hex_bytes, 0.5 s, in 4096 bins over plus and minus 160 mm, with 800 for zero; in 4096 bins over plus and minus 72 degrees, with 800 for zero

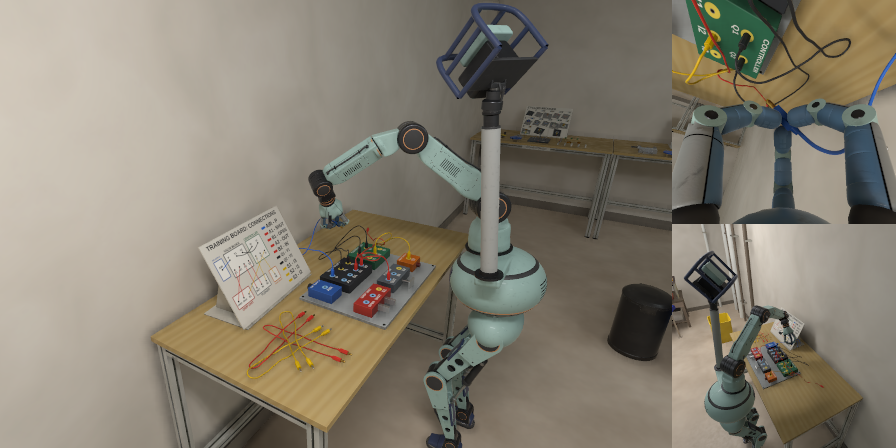R 2 655 1544, 23 83 51, -85 -8 53, 9, tips 0 -12 132, 12 6 132, -12 5 132. Base. Camera 1661, 0 39 92, 100 0 0

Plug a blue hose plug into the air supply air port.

D2E61C46B6A8808A28FFF8008177F57F27EA7F18138017F2800800800
